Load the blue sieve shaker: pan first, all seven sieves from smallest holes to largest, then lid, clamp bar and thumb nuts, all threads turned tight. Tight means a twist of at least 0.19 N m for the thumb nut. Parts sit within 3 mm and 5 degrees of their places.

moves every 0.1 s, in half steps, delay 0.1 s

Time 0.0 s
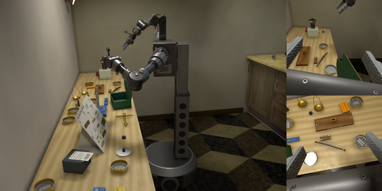C520 R447599874432574498489492599110e540536915 L437594735503507600599513496110e484612627

hold
B500500502
B500500506
B499500513
B499500520
B499500527
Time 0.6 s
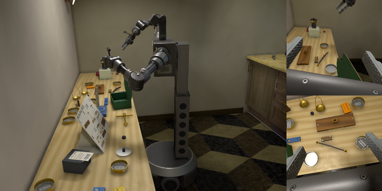C520 R445599872432574497487492599110e538536915 L438594733500507600599513499110e486612626

B499500533
R498500498 L500500498 B498500540
B498500546
B498500552
R500498498 B498500556
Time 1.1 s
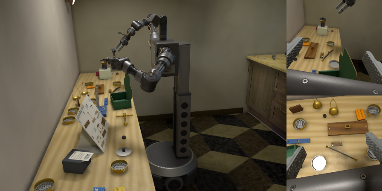C520 R433599856433574487473492596110e520536911 L445594718487507599598513512110e506612619

L500500498 B498500561
B497500566
R500500498 B497500571
L502500498 B497500575
B497500580
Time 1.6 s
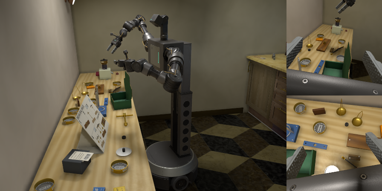C520 R417599826438574473452492587110e491536901 L461594694464507593593513534110e542612612

B497500582
B497500585
B497500587
B496500588
B496500590
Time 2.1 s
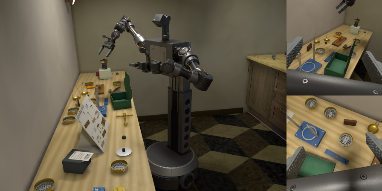C520 R408599783449574455428492569110e457536877 L489594671438507578579513561110e590612616

B496500589
B496500590
R500500500 B496500590
B497500590
B497500589
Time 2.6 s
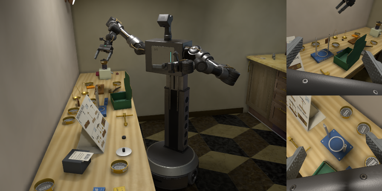C520 R413599738466574442410492543110e430536842 L526594656417507555555513582110e638612636

B496500587
B496500583
B497500580
B497500577
B497500574
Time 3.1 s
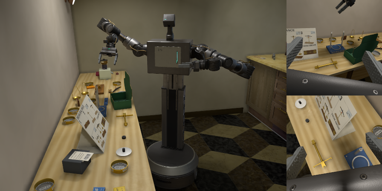C520 R431599698484574434401492515110e415536802 L563594654404507528529513595110e676612668

B497500570
B497500565
B497500559
B498500554
R498500502 B498500549
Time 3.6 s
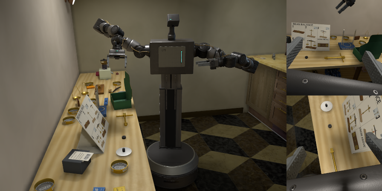C520 R452599672500574432401492491110e413536768 L591594660400507505506513599110e698612702

L498500500 B498500542
R498500502 B498500536
B499500530
L498498500 B499500523
R498500500 B499500517
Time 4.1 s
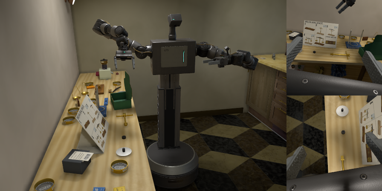C520 R467599659510574433403492478110e416536748 L606594666401507491492513599110e708612724

R496500499 L496500497 B499500510
hold
hold
B500500500
B498500500
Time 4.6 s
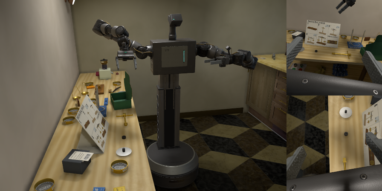C520 R470599657511574433403492475110e416536743 L608594667401507489490513599110e709612729

B494500500
B487500500
B481500501
B475500501
B469500502
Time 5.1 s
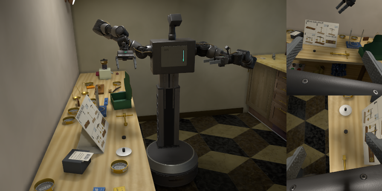C520 R469599663511574433403492475110e416536748 L608594672401507489490513599110e709612733

B463500502
B458500503
B453500502
B447500502
B443500502
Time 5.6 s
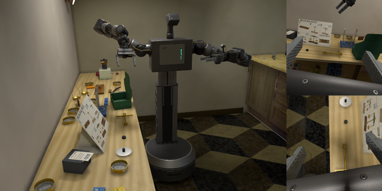C520 R468599683511574433403492475110e414536767 L606594693401507488489513599110e707612753

B439500502
B435500501
B432500501
B429500502
B427500502
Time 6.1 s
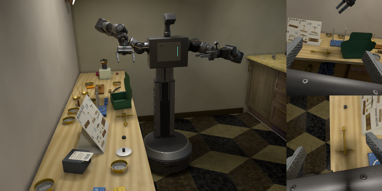C520 R465599716512574433404492474110e411536798 L603594727401507488489513599110e704612786

B425500502
B422500501
B423500502
B423500502
B421500502
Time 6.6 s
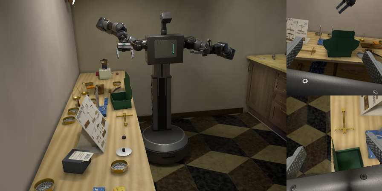C520 R461599755512574433404492474110e407536836 L600594766401507487488513598110e700612825

B422500502
B424500502
B425500502
B427500501
B430500501
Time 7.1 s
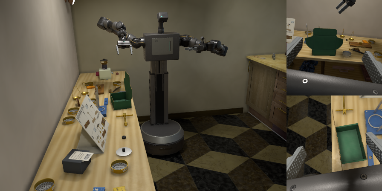C520 R457599793513574433404492473110e403536875 L596594806401507487488513598110e696612866

B433500501
B437500502
B441500502
B444500501
B450500501
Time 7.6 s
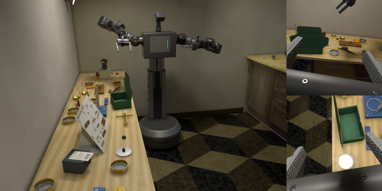C520 R454599826513574433404492473110e399536908 L592594839401507486487513598110e692612900

B455500501
B461500501
B466500501
B472500501
B477500500
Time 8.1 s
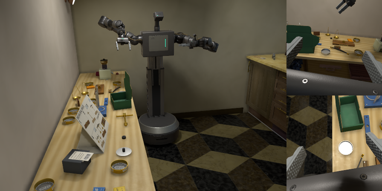C520 R452599846513573433404492473110e396536929 L590594860401507486487513598110e689612922

B484500500
B490500500
hold
hold
hold
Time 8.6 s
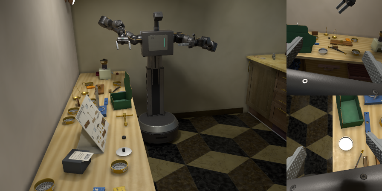C520 R452599852513573434404492472110e396536936 L590594866401507485486513598110e689612931

hold
hold
hold
hold
hold
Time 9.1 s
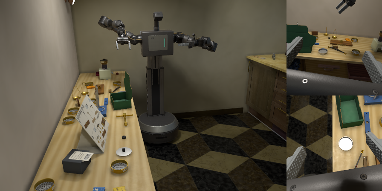C520 R451599852513574434404492472110e395536936 L590594866401507486487513598110e689612930

hold
hold
R498502500500500500460
R485516490497504495460
R469532476493510491460
R451554461490516486460
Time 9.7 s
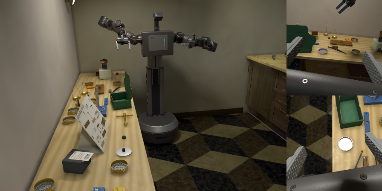C520 R450600851513573433404493473100e394538936 L590594866401507486487513598110e689612930

R440570452488520484460
R439580447488522484460
R444586450488522484464
R458594452491520489500e475638478
R472598456493518491500e487624478
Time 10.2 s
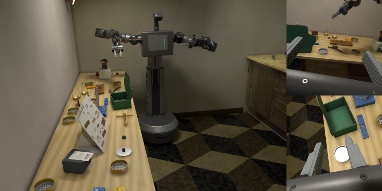C520 R436618839511565424401504490033e382570932 L589594865401507486487513598110e689612930

R481604461499518494500e500646470
R496602467501516494500e515656466
R507606477506514499500e528642459
R518610484510514501500
R538608491514510504500
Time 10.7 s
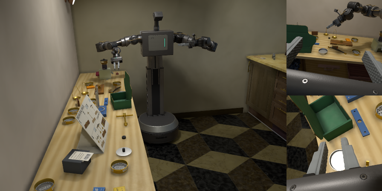C520 R433644830503564423401510504025e383605924 L590594865401507486487513598110e689612930

R549604495513504506500
R557600498513500508500
R557600500513498508500
R553590499511496508500
R547580498507496505500
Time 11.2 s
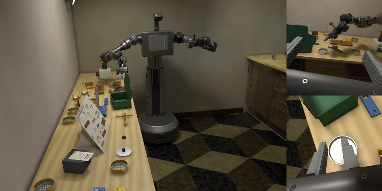C520 R445671828497572431400504508025e396631912 L590594865401507486487513598110e689612930

R538564499505498505500
R528546500506498503500
R518526500
hold
R500502502
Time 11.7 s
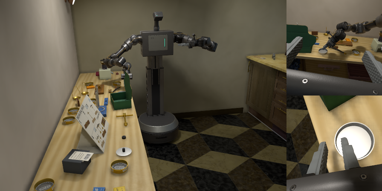C520 R454686828497576435400500506025e405642910 L590594865401507486487513598110e689612930

hold
R500500500
R499510490500500502500
R500522482
R499538476
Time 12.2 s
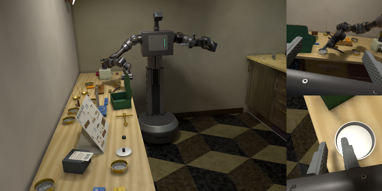C520 R454687827496576435400500506025e405643910 L590594866401507486487513598110e689612930

R500548474
R498552482
R499546494
R500536500
R502528502
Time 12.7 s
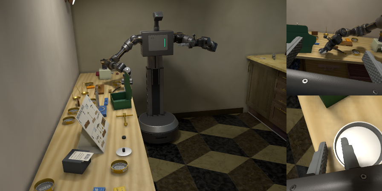C520 R454698822496576435400500506025e407647913 L590594865401507486487513598110e689612930

R500516500
hold
hold
R500500502500500500474
hold
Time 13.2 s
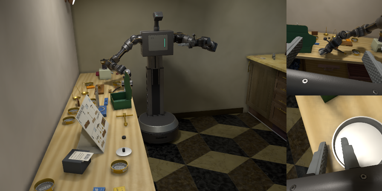C520 R454702823496576435400500506025e408648914 L590594865401507486487513598110e689612930

hold
hold
hold
hold
hold
hold
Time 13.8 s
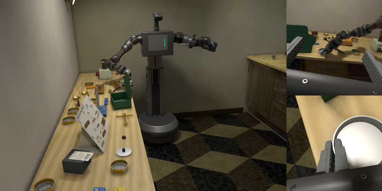C520 R454702823496576435400500506004e408648915 L590594865401507486487513598110e689612930

hold
hold
R500476500
R496452497
R467434489
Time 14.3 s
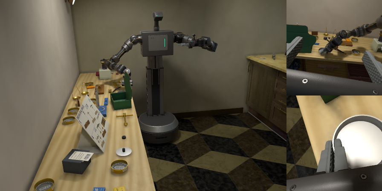C520 R454700823496576435400500506003e407648914 L590594865401507486487513598110e689612930

R436430483
R412430478e458444498
R405432473
R410432466
R422426453500502502500
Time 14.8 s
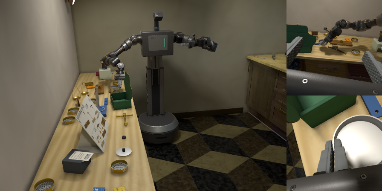C520 R436683818496576435400500506003e400636912 L590594865401507486487513598110e689612930

R446424438500506502500
R464420424500508502500
R481420415500508500500
R492422412500508500500
R502424411500508502500
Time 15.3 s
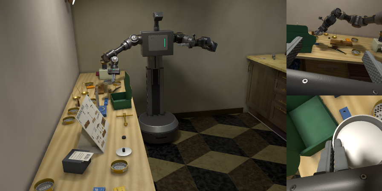C520 R425663800493576436401500511003e401626900 L590594865401507486487513598110e689612930

R508424410500508502500
R514424409498508500500
R518428410498510500500
R520434414498510502500
R521440422500508502500
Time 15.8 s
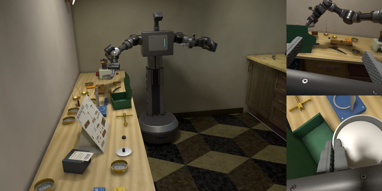C520 R428644777489576436402500518003e416616878 L590594865401507486487513598110e689612930

R517450436500506502500
R513460451500506502500
R508478473
hold
R498500500498500500500
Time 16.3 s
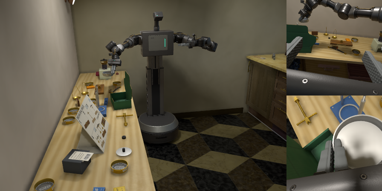C520 R431635764485576437402499522003e428603865 L590594865401507486487513598110e689612930

hold
hold
hold
B506500500
B517500499
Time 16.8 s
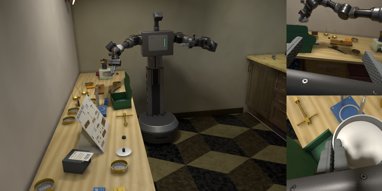C520 R431635764485576437402500522003e428603866 L590594865401507486487513598110e689612930

B531500499
B542500498
B552500498
B560500497
B565500497
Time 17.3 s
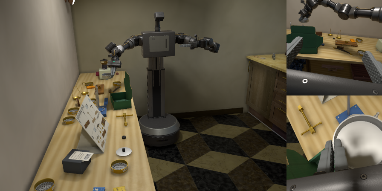C520 R433635745485576437403500522003e430603850 L592594846401507486487513598110e690612913

B568500497
B567500497
B566500497
B560500498
B551500498
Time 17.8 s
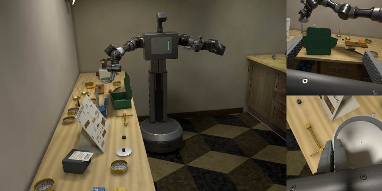C520 R435635711485576437403500523003e433603817 L595594811401507487488513598110e694612878

B542500498
B531500499
B518500500
hold
hold
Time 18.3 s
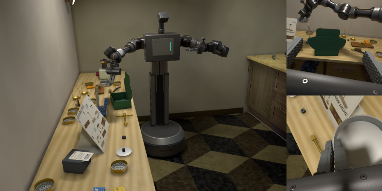C520 R436635695484576437403500524003e435603798 L596595793401507488489512599110e696612858

hold
hold
hold
hold
hold
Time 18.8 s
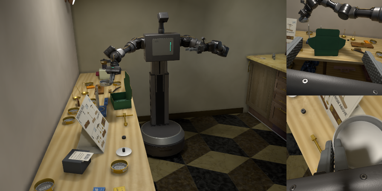C520 R436635696484576437403500524003e434603798 L596594795401507487488513598110e696612858

hold
R500518512500502500500
R503544521500506500500
R502574529500508500500
R497584534500510500500
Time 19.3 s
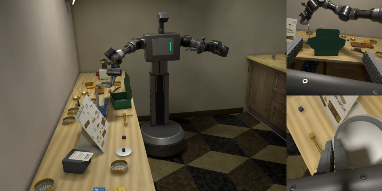C520 R436641698483576437404500526003e433607799 L596594795401507487488513598110e696612858

R492594541500512500500
R486594543500512500500
R479594539500512500500
R465594538500514500500
R451588534500514500500
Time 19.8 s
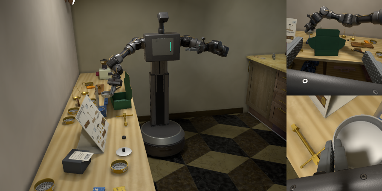C520 R433665708476576440407500536003e427622809 L596594795401507487488513598110e696612858

R443580533500516502500
R458560529500520502500
R479544523500522500500
R477536507500518500500
R458536494500512500500
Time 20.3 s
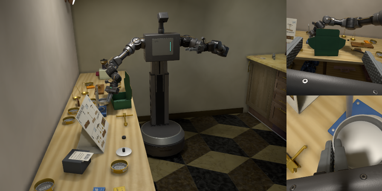C520 R423682715467576444414500551003e423630816 L596594795401507487488513598110e696612858

R445536491500508500500
R445536492
R454528496500500502500
R466518497
R484506498
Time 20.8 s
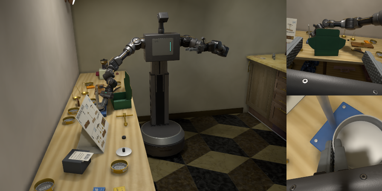C520 R410691713464576446416500555003e424630815 L596594795401507487488513598110e696612858

R494500499
hold
hold
hold
R506502501498500498500
R510506499
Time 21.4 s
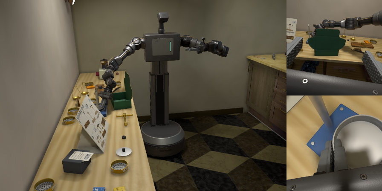C520 R409691713464576446416500555003e424630815 L596594795401507487488513598110e696612858

R508512499498500498500
R504516499
R500514500
R500510500
hold
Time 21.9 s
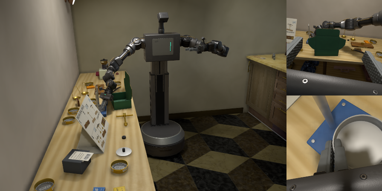C520 R410695712466576445416502555003e425631815 L596594795401507487488513598110e696612858

hold
hold
R500500500500500500522
hold
hold
hold
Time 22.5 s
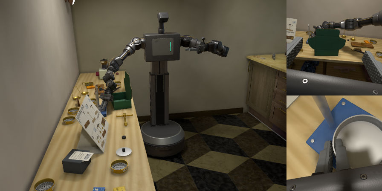C520 R410695712466576445416502555014e426631815 L596594795401507487488513598110e696612858

hold
hold
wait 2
R500480502
R502458500
R510434499
